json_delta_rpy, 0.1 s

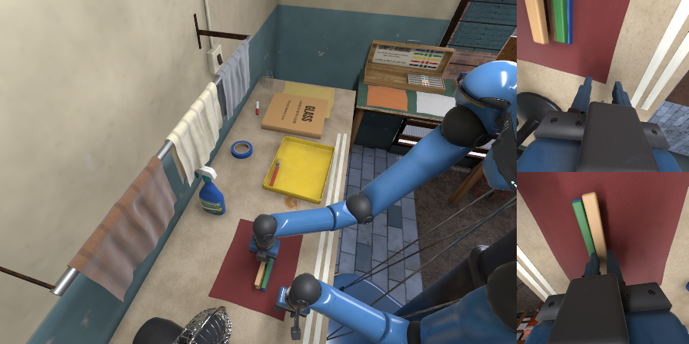R 545 39 896, 0 0 -100, 100 -4 0, 17. L 438 186 897, 17 0 -99, -98 3 -17, 40. Base. Camera 449 448 1845, 18 -64 -75, -97 -26 -1

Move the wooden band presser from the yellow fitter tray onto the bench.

{"right": {"position": {"x": 0.1, "y": 0.1, "z": -1.7}, "grip": 0.00}}
